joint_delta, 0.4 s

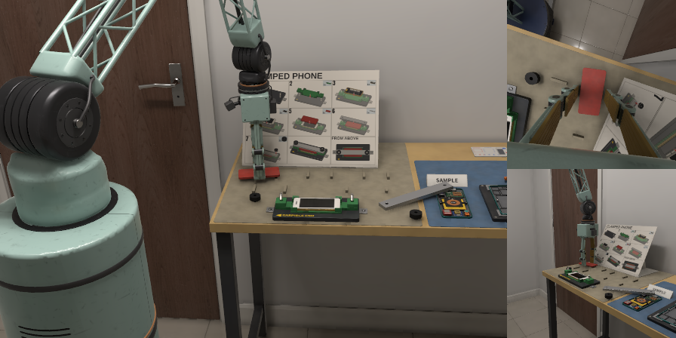R joints 22 52 110 0 18 58, 709 -270 36, 0 0 -100, 99 17 0, 70. Torso joints 220. Base. Camera -931 -530 801, 89 15 -42, 14 -99 -6

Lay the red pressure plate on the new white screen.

R500500500500500500478 B500500500
